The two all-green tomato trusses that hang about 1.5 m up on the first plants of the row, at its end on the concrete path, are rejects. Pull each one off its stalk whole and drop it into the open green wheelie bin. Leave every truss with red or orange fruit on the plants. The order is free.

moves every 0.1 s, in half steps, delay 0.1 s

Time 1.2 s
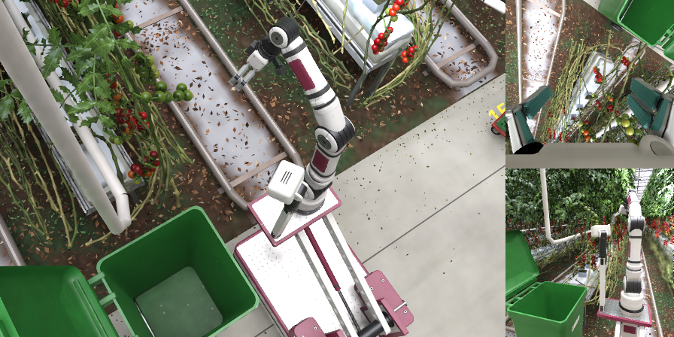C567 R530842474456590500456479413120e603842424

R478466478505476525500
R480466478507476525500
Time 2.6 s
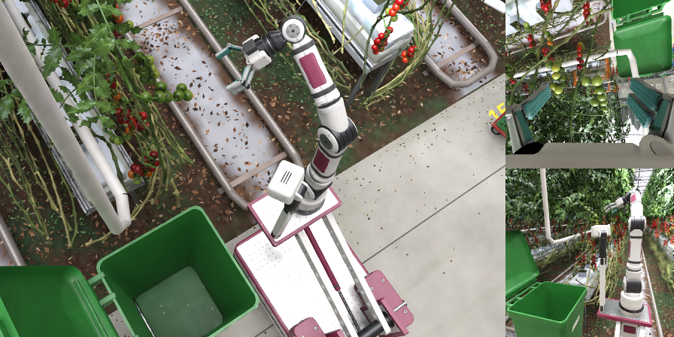C567 R513818458420550466535492407120e603842425

R484468478506478523500
R488476485504482519500
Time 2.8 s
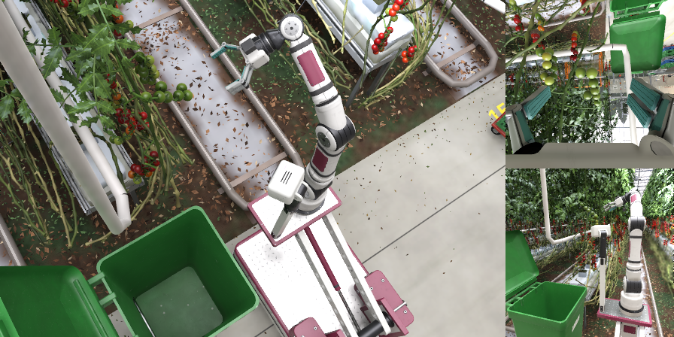C567 R511815456420544460543497410120e602842426

R495484489501488510500
R499492494500496504500
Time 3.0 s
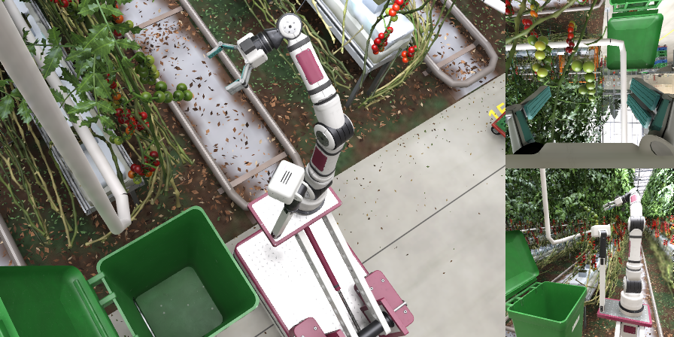C567 R510813455420541456548500412120e601842427

hold
hold
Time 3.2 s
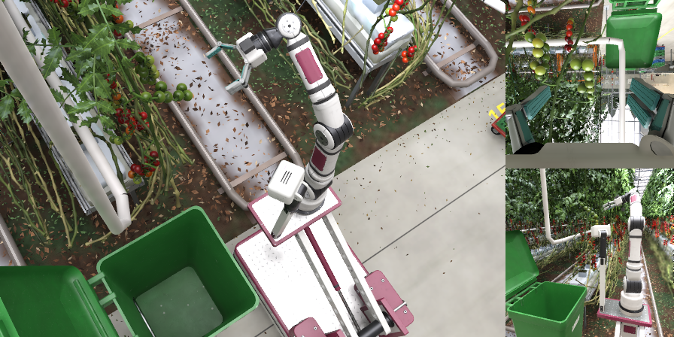C567 R510813454420540456548500412120e601842427

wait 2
R504496498
R504494496
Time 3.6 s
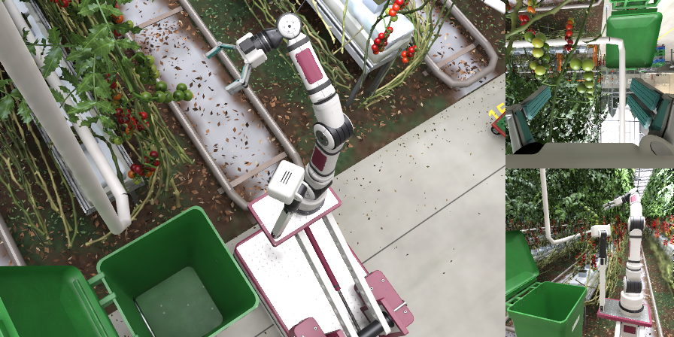C567 R510813454420540456548500412120e601842427

hold
hold
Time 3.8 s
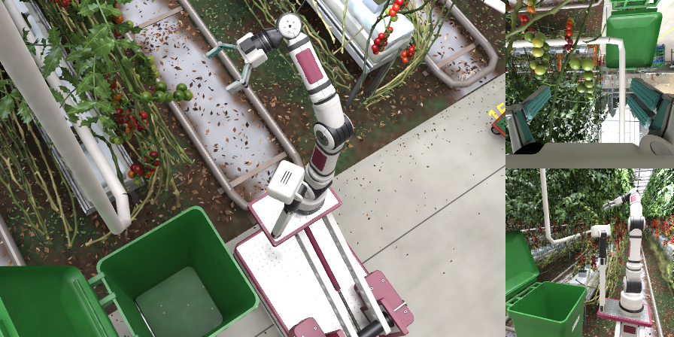C567 R510813454420540456548500412120e601842427

R502496498
hold
R498496498500500500472
R477496489
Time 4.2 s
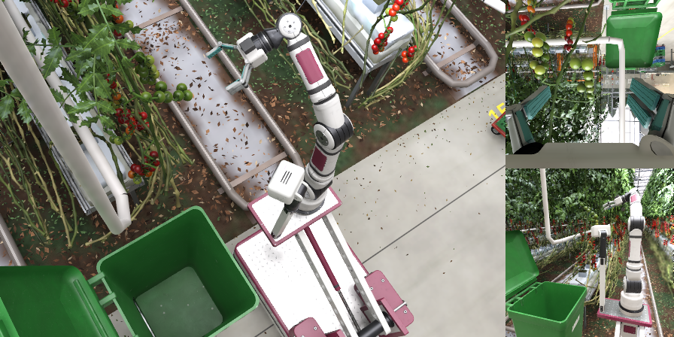C567 R510813454420540456548500412120e601842427

R450494478500500502500
R425494470497500506500
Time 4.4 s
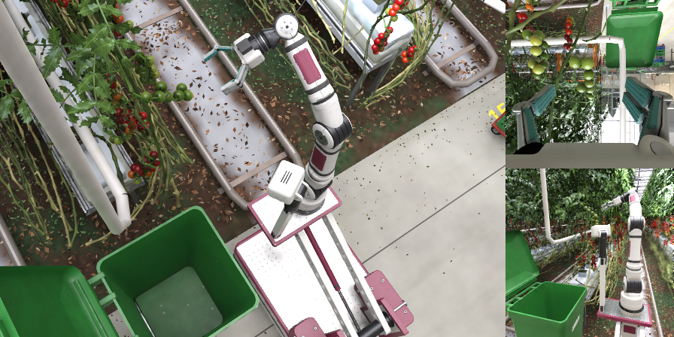C567 R504812452420540456548500412091e599842428

R407494464497500506500
R402496459497500506500
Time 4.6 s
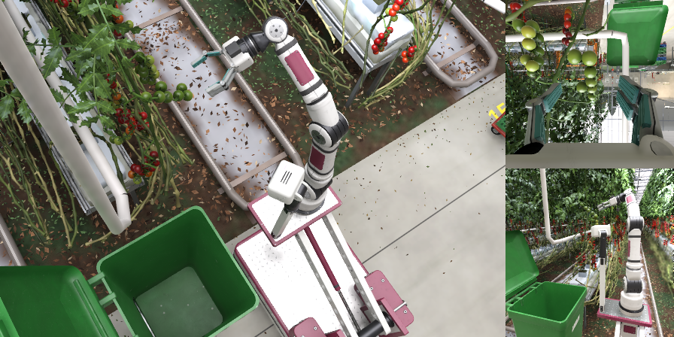C567 R494812448419538456548500412092e595843430

R404496457
R422500459
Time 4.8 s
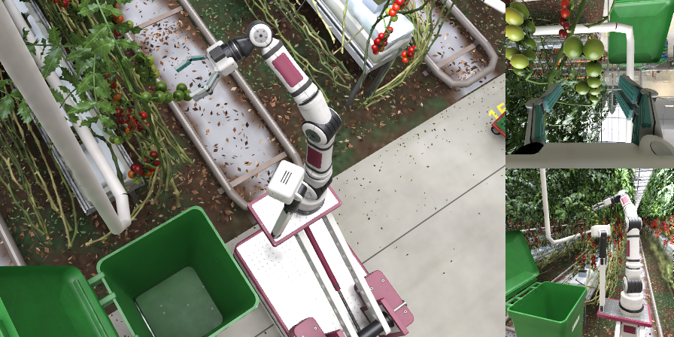C567 R484812444419537455548500412092e590844432

R435502465
R453502473
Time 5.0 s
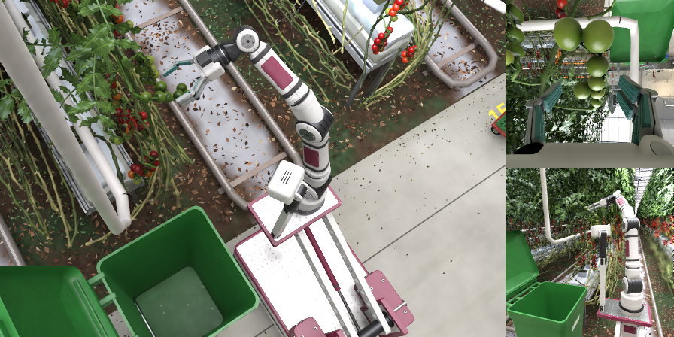C567 R476813440418537455548500412092e585845434

R466502480
R481498486500500502500
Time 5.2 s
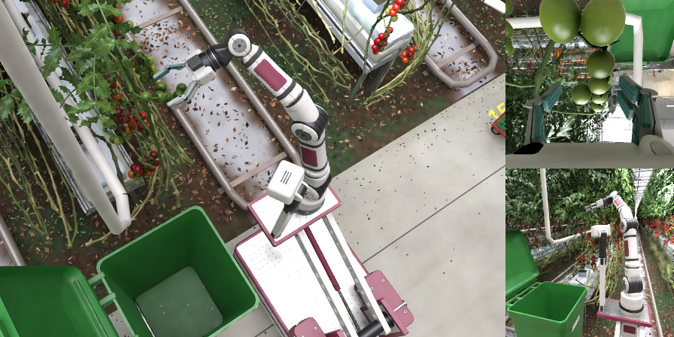C567 R472814438418536455548500412092e583845434

R491498491
R496498496
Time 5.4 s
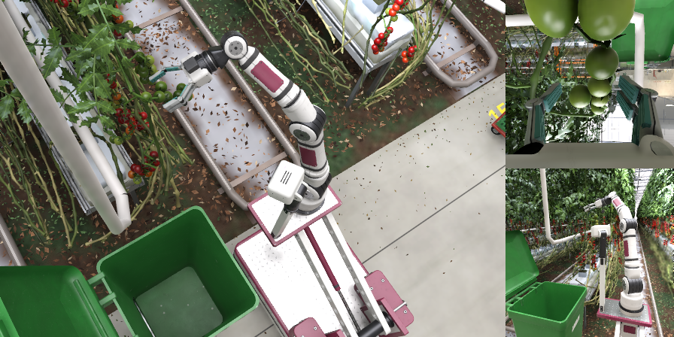C567 R470814437418536455548500412092e582846434

hold
hold
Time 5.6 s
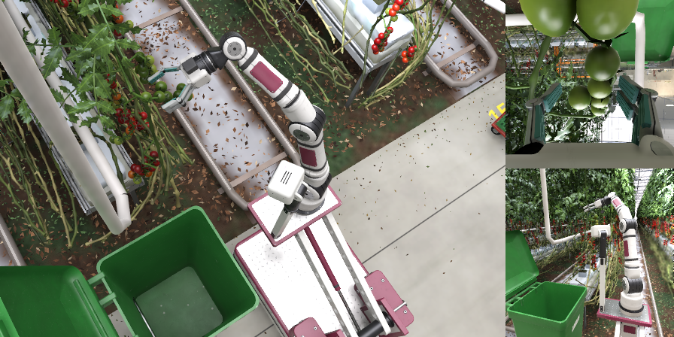C567 R470814437418536455548500412092e582846434

R504496498500500500460
R504496498500500500460
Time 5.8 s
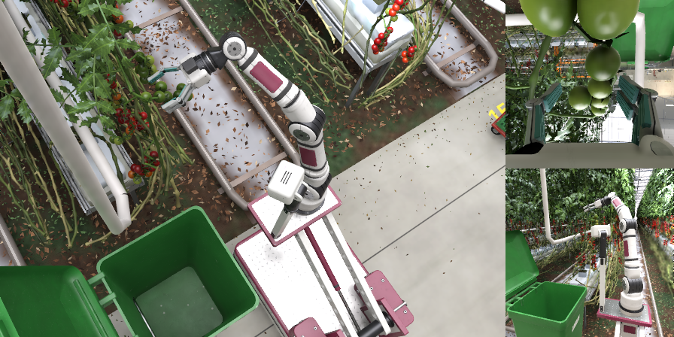C567 R470814437418536455548500412090e582846434

R504496498500500500460
hold
